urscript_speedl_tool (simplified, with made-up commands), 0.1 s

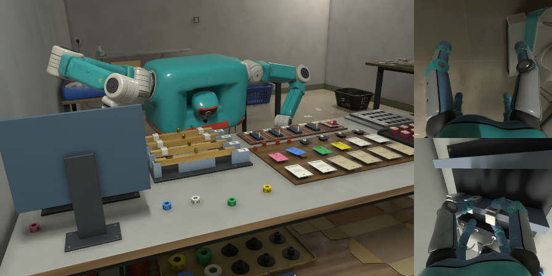R -326 349 859, -44 88 -15, 81 32 -48, 43, tips 0 -27 123, 28 0 123, 0 29 124, -27 0 123. L 346 697 1582, 0 100 0, -46 0 -89, 126, tips 0 73 123, 73 0 123, 0 -73 123, -73 0 123. Base. Camera 1241, -1 33 94, 100 4 0

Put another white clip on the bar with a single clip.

right: speedl(in_tool([-0.064, -0.051, -0.133, 0.00, 0.00, 0.00]), a=5)
right: rq_move(174)
right: set_thumb([0.000, 0.000, 0.000])
right: set_index([0.000, 0.000, 0.000])
right: set_middle([0.000, 0.000, 0.000])
right: set_ring([0.000, 0.000, 0.000])
left: speedl(in_tool([0.000, 0.000, 0.000, 0.00, 0.00, 0.00]), a=5)
left: rq_move(0)
left: set_thumb([0.000, 0.000, 0.000])
left: set_index([0.000, 0.000, 0.000])
left: set_middle([0.000, 0.000, 0.000])
left: set_ring([0.000, 0.000, 0.000])
set_base([0.000, 0.000, 0.00])
